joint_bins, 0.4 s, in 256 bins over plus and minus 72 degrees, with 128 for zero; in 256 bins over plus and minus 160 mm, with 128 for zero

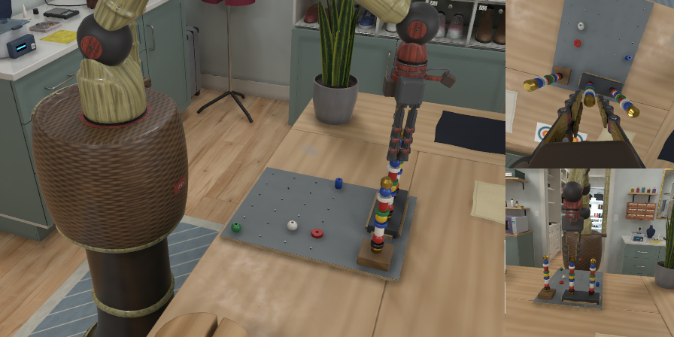R joints -4 33 21 67 0 58 166, 733 43 234, -1 0 -100, -30 95 0, 32. Torso joints 378. Base. Camera 800 -1042 833, -30 79 -53, 94 35 0

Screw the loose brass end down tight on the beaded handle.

128 128 128 128 128 128 94 61 128 128 128 128
